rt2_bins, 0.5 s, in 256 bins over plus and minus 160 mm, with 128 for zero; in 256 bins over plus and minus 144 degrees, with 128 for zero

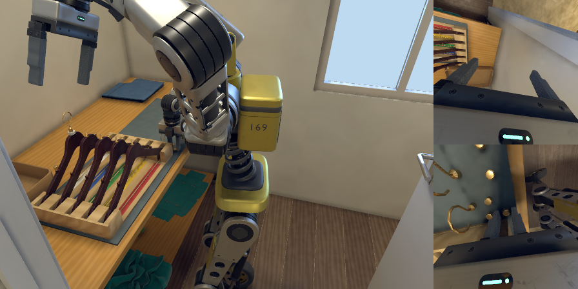R 265 -276 415, 0 0 -100, -98 19 0, 24. L 302 305 958, 19 35 -92, 12 92 37, 110. Base. Camera -26 798 1166, 8 -83 -56, -99 -10 0

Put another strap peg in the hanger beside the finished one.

0 129 128 123 128 128 128 255 128 128 128 128 128 128 0 128 128 128
